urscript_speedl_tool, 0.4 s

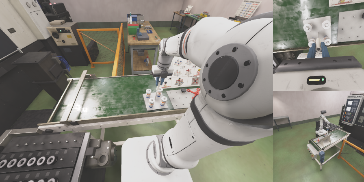R 145 400 426, 0 100 -1, 100 0 9, 17. Base. Head -6 48. Camera 597, 0 74 67, 100 0 0

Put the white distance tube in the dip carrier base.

speedl(in_tool([-0.002, -0.001, 0.021, 0.00, 0.00, 0.00]), a=5)
rq_move(254)
set_base([0.000, 0.000, 0.000])
set_head([0.00, 0.00])
